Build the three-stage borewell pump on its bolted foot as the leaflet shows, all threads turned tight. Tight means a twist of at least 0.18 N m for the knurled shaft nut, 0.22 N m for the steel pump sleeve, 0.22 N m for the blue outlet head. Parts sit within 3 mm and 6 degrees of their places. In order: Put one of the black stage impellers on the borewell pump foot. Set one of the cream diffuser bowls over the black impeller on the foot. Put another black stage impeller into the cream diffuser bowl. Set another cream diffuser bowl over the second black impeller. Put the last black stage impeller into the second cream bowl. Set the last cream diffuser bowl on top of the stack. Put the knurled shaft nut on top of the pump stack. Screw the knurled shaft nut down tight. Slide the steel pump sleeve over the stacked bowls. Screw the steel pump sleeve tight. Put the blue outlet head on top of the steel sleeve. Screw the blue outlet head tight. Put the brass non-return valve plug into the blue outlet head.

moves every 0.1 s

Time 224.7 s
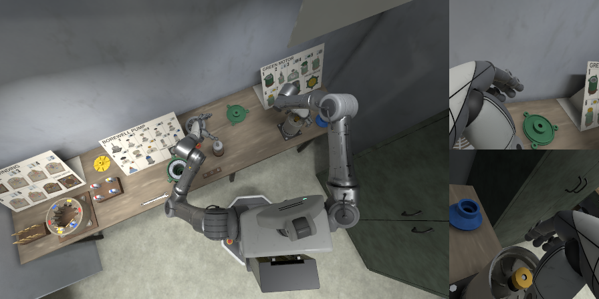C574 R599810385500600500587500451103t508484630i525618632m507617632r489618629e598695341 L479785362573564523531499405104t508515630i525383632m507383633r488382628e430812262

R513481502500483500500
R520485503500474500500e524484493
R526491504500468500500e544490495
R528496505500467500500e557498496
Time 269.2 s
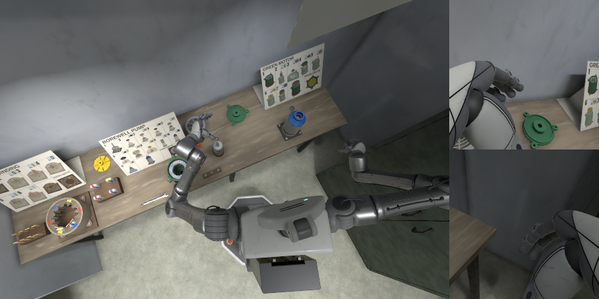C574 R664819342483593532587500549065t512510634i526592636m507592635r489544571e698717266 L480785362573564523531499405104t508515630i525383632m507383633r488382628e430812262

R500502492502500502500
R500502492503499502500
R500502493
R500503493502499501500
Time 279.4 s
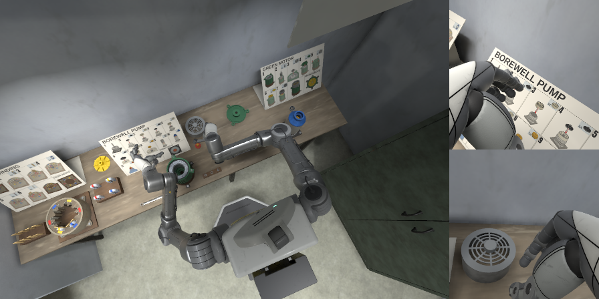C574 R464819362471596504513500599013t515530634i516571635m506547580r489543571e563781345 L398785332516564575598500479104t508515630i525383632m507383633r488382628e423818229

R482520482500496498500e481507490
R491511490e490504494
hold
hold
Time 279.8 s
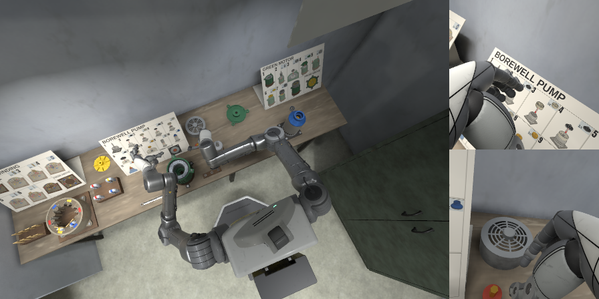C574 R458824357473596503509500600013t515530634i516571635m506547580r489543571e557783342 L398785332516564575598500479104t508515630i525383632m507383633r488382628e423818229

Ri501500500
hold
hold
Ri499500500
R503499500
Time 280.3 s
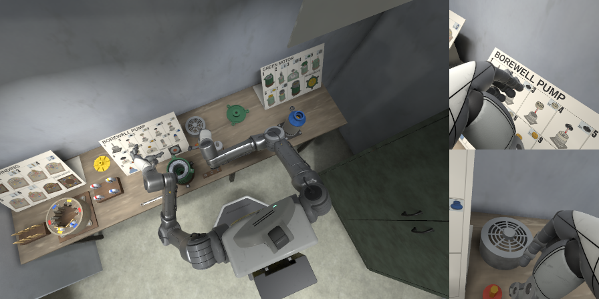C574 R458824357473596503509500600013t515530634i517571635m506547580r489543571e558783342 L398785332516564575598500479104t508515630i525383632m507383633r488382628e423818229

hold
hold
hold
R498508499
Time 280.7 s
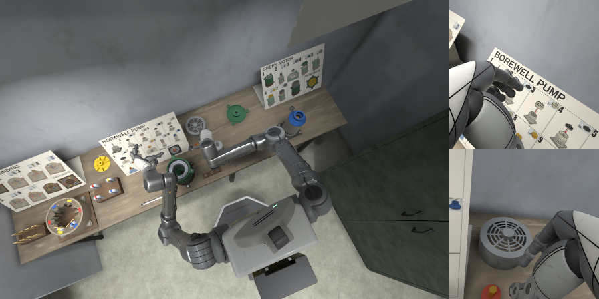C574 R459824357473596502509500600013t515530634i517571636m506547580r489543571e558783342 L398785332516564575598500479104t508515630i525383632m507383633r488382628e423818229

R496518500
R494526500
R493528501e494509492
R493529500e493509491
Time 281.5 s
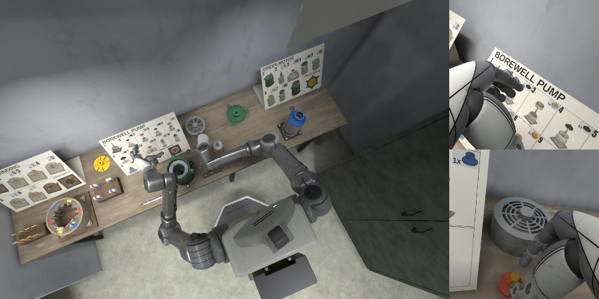C574 R453844358473596502509500600013t515530634i517571636m506547580r489543571e553790336 L398785332516564575598500479104t508515630i525383632m507383633r488382628e423818229

R498511499
R499506500
hold
hold
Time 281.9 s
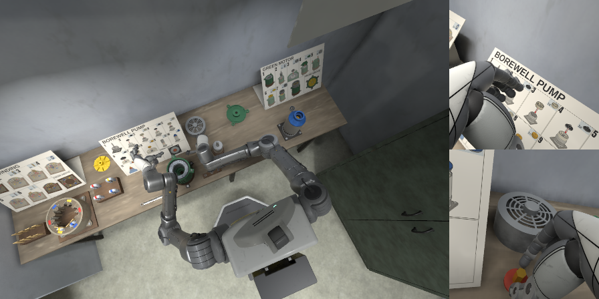C574 R452847358473596502509500600013t515530634i517571636m506547580r489543571e552791335 L398785332516564575598500479104t508515630i525383632m507383633r488382628e423818230

hold
Rt501504500i500496500
R501499499t501505500i500495500
Rt501505500i500495500
Rt501505500i501494500
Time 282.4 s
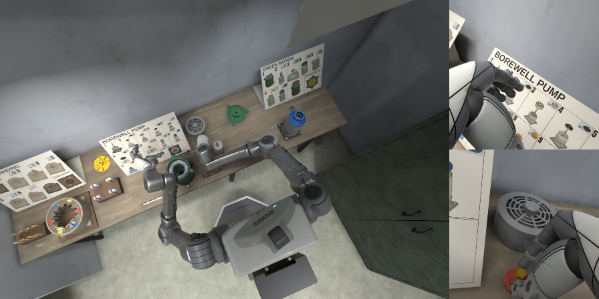C574 R452847358473596502509500600006t516534634i517567636m506547580r489543571e552791335 L398785332516564575598500479104t508515630i525383632m507383633r488382628e423818230

Rt501504500i501494500
Rt501504500i501494500
Rt500502500i500496500
Rt500504499i500495498
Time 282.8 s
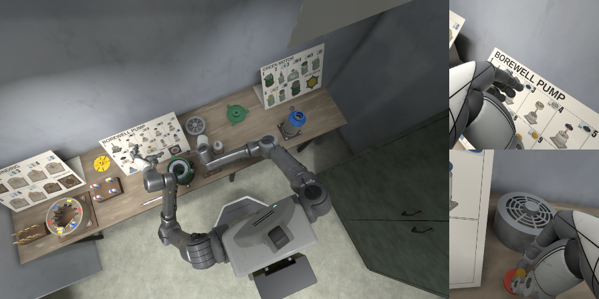C574 R452847358473596503509500600002t516537635i518563636m506547580r489543571e552791335 L398785332516564575598500479104t508515630i525383632m507383633r488382628e423818230

Rt501508497i501491496m501500497r500501498
Rt501512496i502489496r500500497
R502494499t501512496i502490496m500500496r500500497
R502485499t501512496i502489496m500500497r500500497
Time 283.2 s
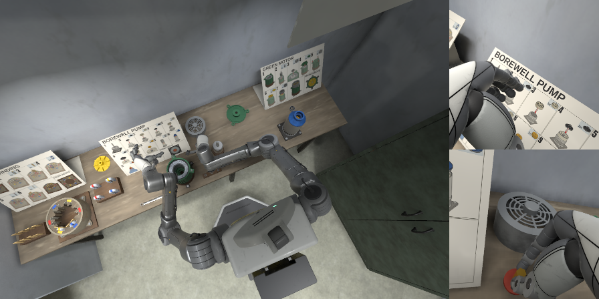C574 R452847358473596502509500600000t516538634i518561635m507547577r489543568e552791335 L398785332516564575598500479104t508515630i525383632m507383633r488382628e423818230

R503473500500502501500t501512496m500500497r500500497
R506463500500505500500t501511497m500500497r500500497e499488508
R510454501500508500500t501511497m500500497r500501497e498484510
R513445501500510500500t501511497m500500497r500501497e496482510
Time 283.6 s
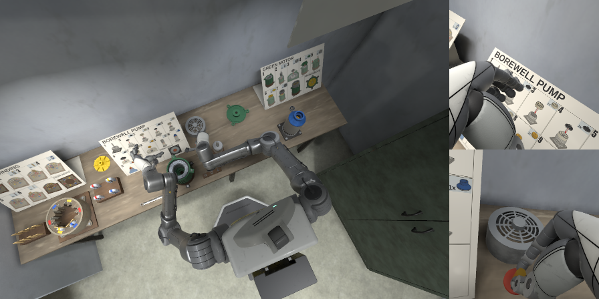C574 R454833358472596504515500599000t516538634i518561635m507547573r489544565e553787338 L398785332516564575598500479104t508515630i525383632m507383633r488382628e423818229

R514440501500512500500t501512496m500500497r500501497e494482509
R515440501500512499500t501512496m500500497r500501497e491482508
R517443502500512499500t501512496m500500497e492482508
R521447503500512499500t501511497m500501498r500501499e497467517
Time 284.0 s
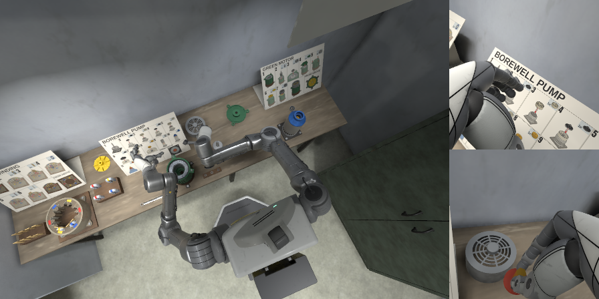C574 R460809359473596509532500595000t516538634i518561635m507547570r489545561e551780342 L398785332516564575598500479104t508515630i525383632m507383633r488382628e423818229

R526454503499512499500t501511497m500501498r500502499e507438531
R533460505499513499500t501511497e516421536
R540467507499513499500t501512496m500501499e521426529
R544474507499513499500t501512496e525441520
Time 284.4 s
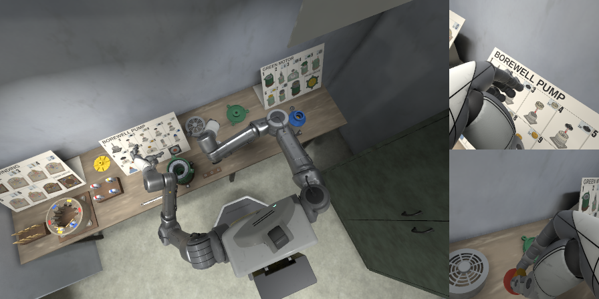C574 R472793361474596514548500588001t516538634i518561635m507548568r489547560e557754354 L398785332516564575598500479104t508515630i525383632m507383633r488382628e423819229

R549481508499513499500t501512496e532452515
R555488509499512499500t501511497e537464511
R559494510499512499500t501511497e542464509
R561497510499512499500t501511497e544454505
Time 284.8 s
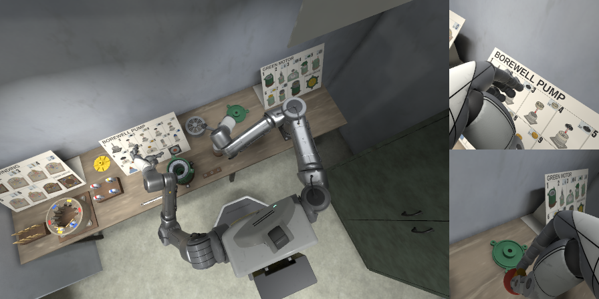C574 R494788365477596518562500578001t516538634i518561635m507549568r489547560e573737359 L398785332516564575598500479104t508515630i525383632m507383633r488382628e423819229

R563499510499513499500t501512496e545451501
R564498511499513499500t501512496e548477498
R563500510499513499500t501512496e553509497
R563501511499513499500t501511497e554522494
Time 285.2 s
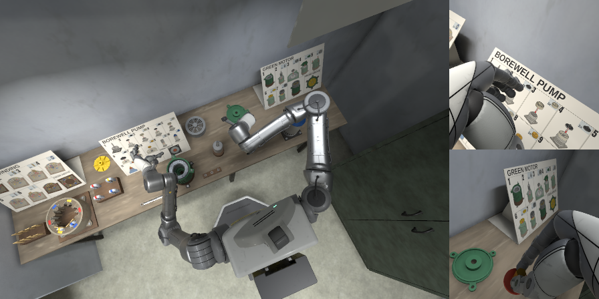C574 R519787369480596521575501566001t516538634i518561635m507549568r489547560e594727359 L398785332516564575598500479104t508515630i525383632m507383633r488382628e423818229

R564501512499512499500t501511497e556517490
R564501512499512499500t501511496e555509486
R563500511499513499500t501512496e552504483
R561500509500513499500t501512496e549501481
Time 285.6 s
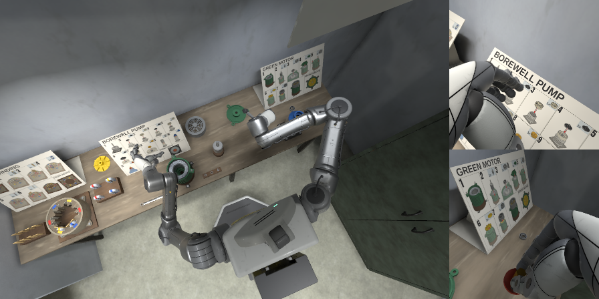C574 R545788374484596523585501552001t516538634i518561635m507549568r489547560e617732353 L399785332516564575598500479104t508515630i525383632m507383633r488382628e423818229

R561500509500513499500t501511497e547497478
R561499510500513499500t501511497
R561500510500513499500t501511497
R561500510501512500500t501512496
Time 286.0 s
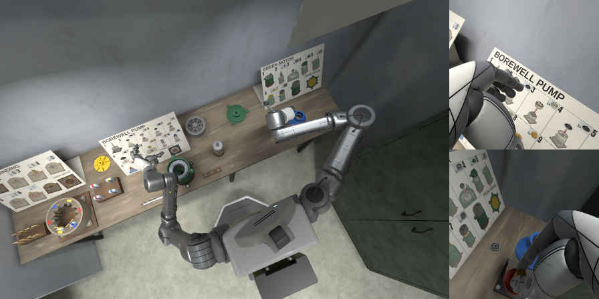C574 R571788378489596525593501536001t516538634i518561635m507549568r489547560e637729342 L399785332516564575598500479104t508515630i525383632m507383633r488382628e423818229

R558500509501512500500t501512496
R555500508500511500500t501512496
R545501507500509499500t501511497e521489479
R533501505500507499500t501511497e514490485
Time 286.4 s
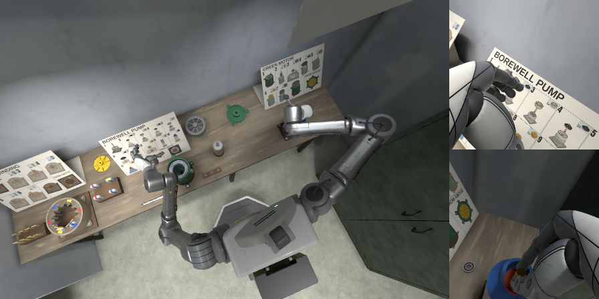C574 R593789382493596527598501521001t516538634i518561635m507549568r489547560e651724330 L399784332516564575598500479104t508515630i525383632m507383633r488382628e423818229

R519500503500504499500t501511497
Rt501512496
R501499499t501512496
Rt501512496
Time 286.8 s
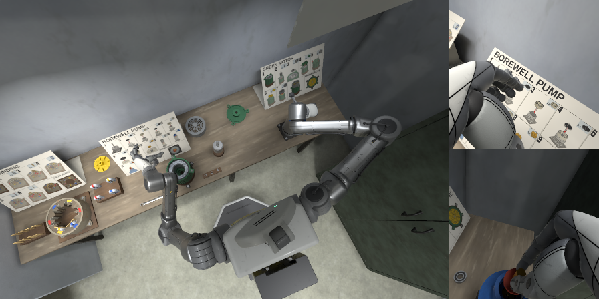C574 R599789383495596527598501518001t516538634i518561635m507549568r489547560e653723328 L399785332516564575598500479104t508515630i525383632m507383633r488382628e423818230

Rt501511497
Rt501511497
Rt501511496
R498498498t501512496
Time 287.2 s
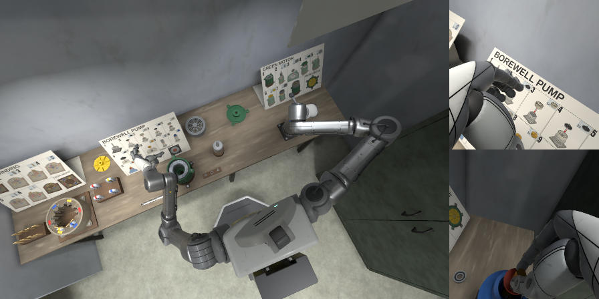C574 R599789383495596527598500518001t516538634i518561635m507549568r489547560e653723328 L399785332516564575598500479104t508515630i525383632m507383633r488382628e423818230

Rt501512496
Rt501512497
R500499499t500512497
Rt501512497
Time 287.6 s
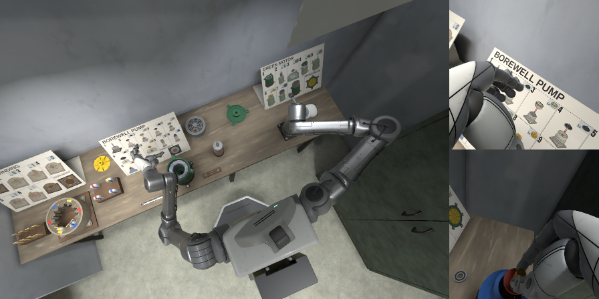C574 R598789383495596527598500518001t516538634i518561635m507549568r489547560e653723328 L399785332516564575598500479104t508515630i525383632m507383633r488382628e423818230

R500500499t501512496
R499505499t501512496
R499510498501500499500t501512496
R499514498t500511496
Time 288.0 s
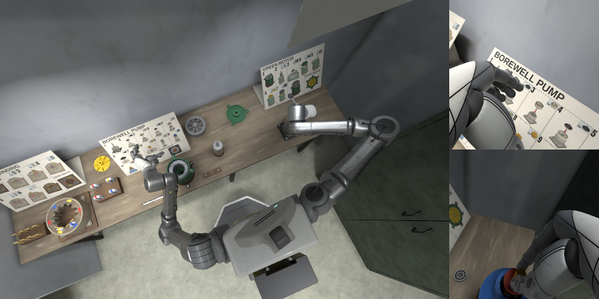C574 R598792383495596527598500518001t516538634i518562635m507549568r489547560e652724329 L399785332516564575598500479104t508515630i525383632m507383633r488382628e423818230

R500515499t500511496
R500513499t500512496
R500510498t500512497
R499508498t500512497
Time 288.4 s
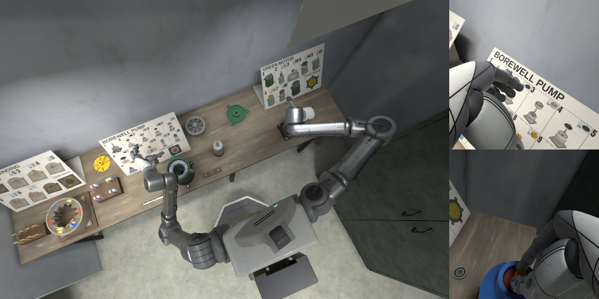C574 R598798383496596528598499518001t516538634i518561635m507549568r489547560e652727330 L399785332516564575598500479104t508515630i525383632m507383633r488382628e423818230

R499506499t500512497
R500504499t501512496
Rt500512496i501489497
Rt500511496
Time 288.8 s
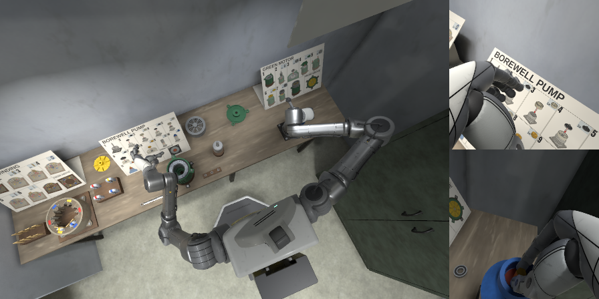C574 R598799383495596528598499518001t517538634i517562636m507549568r489547560e652729330 L399785332516564575598500479104t508515630i525383632m507383633r488382628e423818230

Rt501511496
Rt500508497i501492497
Rt500503499i500497499
Rt500500501i500501500
Rt500500501
Rt500499500i500501500
Ri500501500
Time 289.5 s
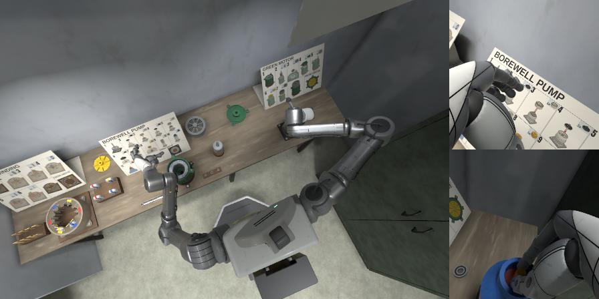C574 R598799383495596528598499518003t516537634i517564636m507549568r489547560e652729330 L399785332516564575598500479104t508515630i525383632m507383633r488382628e423818230

Rt499496499i499503499
Rt499494500i499506499m500499503r500498503
Rt499493500m500499504r500497507
Rt499492501i499507501m500498508r500497507
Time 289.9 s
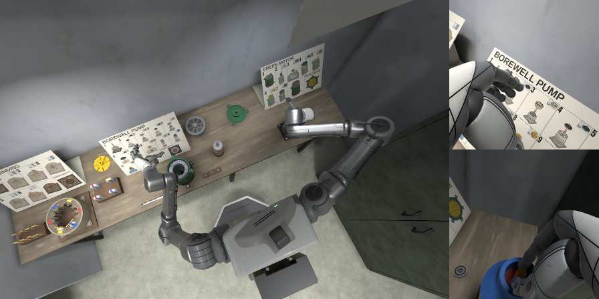C574 R598800383496596528598499518003t516537633i517565634m507548571r489544565e652729330 L399785332516564575598500479104t508515630i525383632m507383633r488382628e423818230

R500498498t499491501i499507501m500499504r500498507
R500492498t499496501i499505501m499500508r500499505
R500485499t500501500i500499500m500500505r500500503
R500481499t501508499i501493499m500500501r500501498
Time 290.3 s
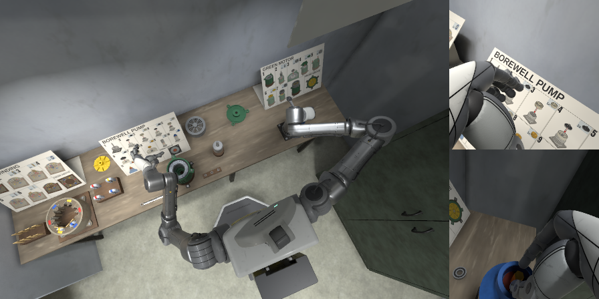C574 R598796383496596528598499518006t516534633i517567635m507547579r489543571e652727329 L399785332516564575598500479104t508515630i525383632m507383633r488382628e423818230

R499482499t501511498i502490498m500500497r500500497
R499489498t499497501i499503501m500500502r500500501
R500495499m500500502
Rr500500503
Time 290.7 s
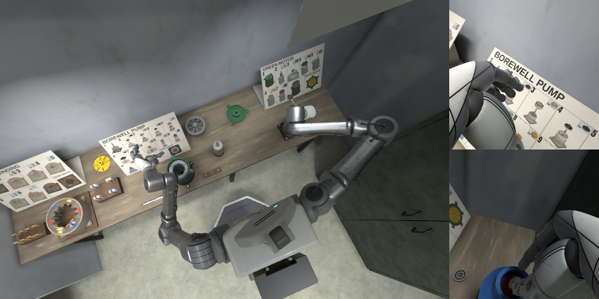C574 R598792383496596528598499518006t516535634i517567635m507547579r489543571e652725329 L399785332516564575598500479104t508515630i525383632m507383633r488382628e423818230

Rm500500501
R502499498t500498500i500502500
R510501495502498501500t499495500i500506500
R521504490504496501500t499492500i500509500
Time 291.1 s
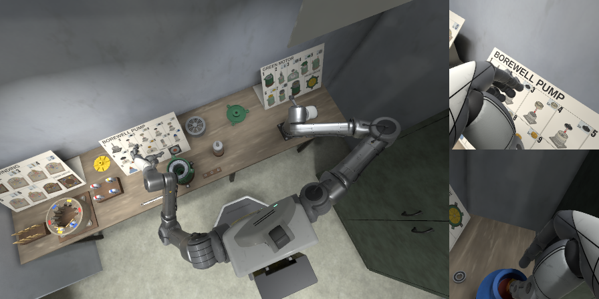C574 R600793382494596529598500519012t515531634i517571635m507547580r489543571e654724327 L398785333516564575598500479104t508515630i525383632m507383633r488382628e423818230

R534511481506493502500t498489500i499511500
R539516475507491503500t498489500i499511500
R528513479506492502500t498489500i500511500
R512508488504495501500t498489500i500511500
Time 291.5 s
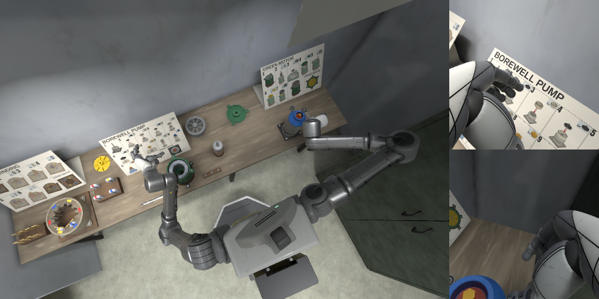C574 R613798374489593536595500530032t513518634i516585635m507547580r489543571e664719311 L399784332516564575598500479104t508515630i525383632m507383633r488382628e423818230

R502505494502497501500t498489500i500511500
R498506495501497501500t498488500i500511500e503505496
R498506494501497501500t498489500i500511500e506515494
R502505492502498501500t498489499i500511500e509522490
